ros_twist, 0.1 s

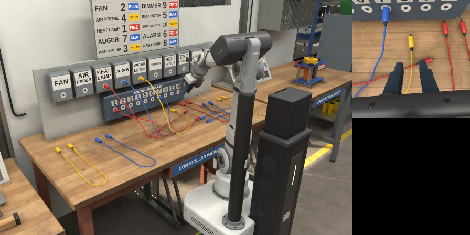R 486 -122 142, 56 4 -83, 7 -100 0, 25. Base. Camera -616 932 661, 68 -61 -40, -67 -75 1

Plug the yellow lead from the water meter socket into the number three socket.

twist: {linear: {x: 0.115, y: 0.005, z: -0.165}, angular: {x: 0.00, y: 0.00, z: 0.00}}
gripper: {position: 0.030}
cmd_vel: {linear: {x: 0.000, y: 0.000}, angular: {z: 0.00}}
